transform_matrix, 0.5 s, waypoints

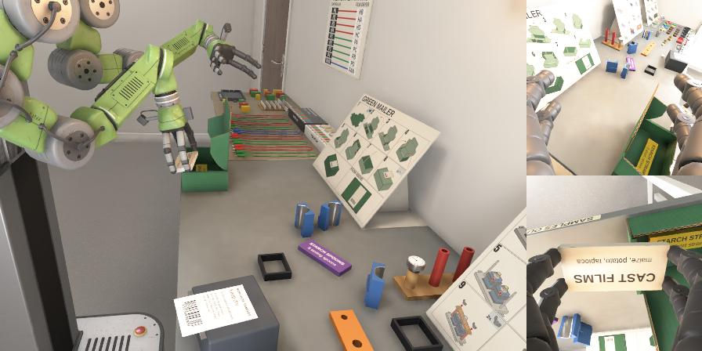R 316 42 967, 24 -2 -97, 16 99 2, 104, tips 18 -60 147, 18 60 148, -18 60 148, -18 -60 148. L 482 270 1176, 44 -84 -32, -86 -50 14, 120, tips 18 68 147, 18 -68 147, -18 -68 147, -18 68 147. Base. Camera 340 -906 1353, 19 89 -41, 98 -17 7
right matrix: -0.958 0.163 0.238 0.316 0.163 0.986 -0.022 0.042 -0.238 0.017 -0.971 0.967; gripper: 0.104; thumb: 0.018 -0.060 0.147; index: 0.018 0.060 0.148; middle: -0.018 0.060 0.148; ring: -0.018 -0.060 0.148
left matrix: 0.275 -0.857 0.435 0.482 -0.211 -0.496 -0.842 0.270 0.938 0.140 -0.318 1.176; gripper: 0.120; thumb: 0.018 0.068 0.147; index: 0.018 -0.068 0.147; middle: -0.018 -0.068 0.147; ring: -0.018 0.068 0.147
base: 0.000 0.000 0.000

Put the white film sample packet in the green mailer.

right matrix: -0.976 0.003 0.219 0.321 0.003 1.000 0.000 0.157 -0.219 0.001 -0.976 0.954; gripper: 0.090; thumb: 0.018 -0.044 0.148; index: 0.018 0.036 0.149; middle: -0.018 0.037 0.149; ring: -0.018 -0.037 0.150
left matrix: 0.275 -0.857 0.435 0.482 -0.212 -0.496 -0.842 0.270 0.938 0.139 -0.317 1.176; gripper: 0.121; thumb: 0.018 0.069 0.147
